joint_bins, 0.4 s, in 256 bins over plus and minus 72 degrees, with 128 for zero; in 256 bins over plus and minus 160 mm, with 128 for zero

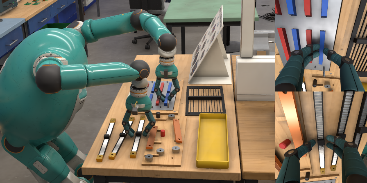R joints 113 106 -85 116 -74 85 36, 417 -393 19, -7 1 -100, -100 5 7, 28, tips 0 -24 145, 12 22 147, -12 22 147. L joints 134 22 -90 67 -68 85 67, 510 -106 26, -5 1 -100, 100 -7 -5, 6, tips 0 13 144, 12 -10 146, -12 -11 146. Torso joints 363. Base. Camera 576 -1830 779, -10 92 -39, 100 8 -6

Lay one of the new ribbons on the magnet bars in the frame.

128 128 128 128 128 128 128 31 128 134 128 128 122 128 128 121 128 128 128 128 128 128 128 128 20 128 143 134 128 117 133 128 116 133 128 128 128 128
